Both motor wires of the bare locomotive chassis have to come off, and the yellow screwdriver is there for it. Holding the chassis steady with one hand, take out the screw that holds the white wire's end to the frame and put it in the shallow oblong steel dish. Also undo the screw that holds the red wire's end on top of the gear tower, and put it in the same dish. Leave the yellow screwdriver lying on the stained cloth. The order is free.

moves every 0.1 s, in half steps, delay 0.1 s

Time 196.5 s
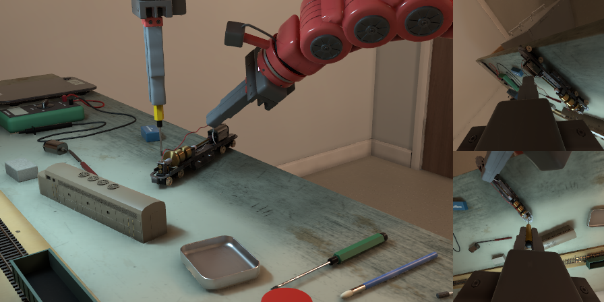C519 R477547427500600500526500403010e507458461 L493563458438562548501561421000e585520420

R502498501500518500500
R502498501500526500500
R502498501500536500500
R503498500500544500500
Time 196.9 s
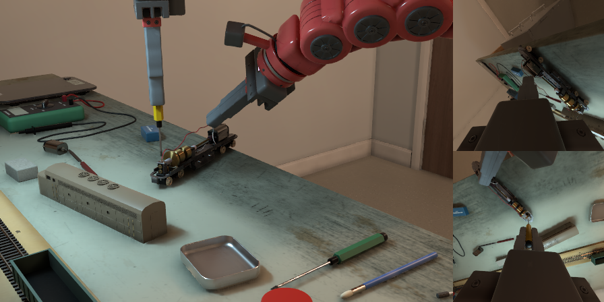C519 R477547427500600500515500401010e507458461 L493563458438562548501561421000e585520420

R503498500500554500500
R503496500500562500500
R502496501500568500500e500506497 Le497502500
R503496500502576501500
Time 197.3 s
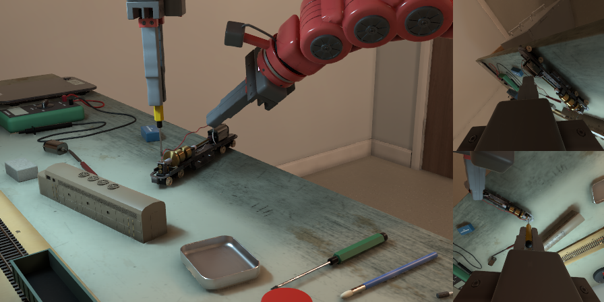C519 R477547427500600500485500401010e507457461 L493563458438562548501561421000e585520420

R503498500502582501500
R503498500500588500500
R503498500500592500500
R502498501500596500500
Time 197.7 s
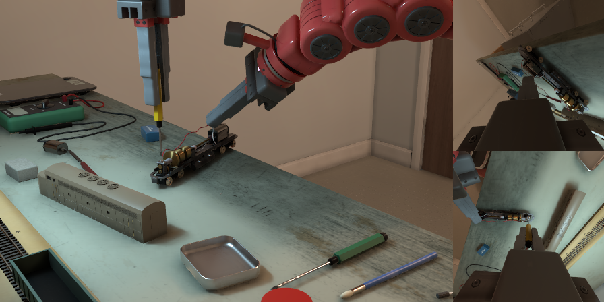C519 R477547427500600500442500418010e507458461 L493563458438562548501561421000e585520420

R502498501500600500500
R502498501500602500500
R503496500500604500500e498506499 Le497502500
R501496498500604500500
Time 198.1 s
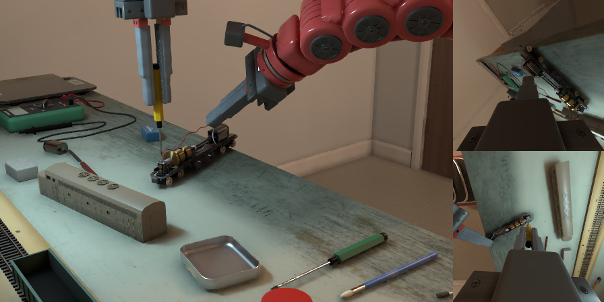C519 R477547427500600500408500462010e507457461 L493563458438562548501561421000e585520420

R501496498500604500500
R502498501500602500500
R504498501500600500500
R504498501500598500500
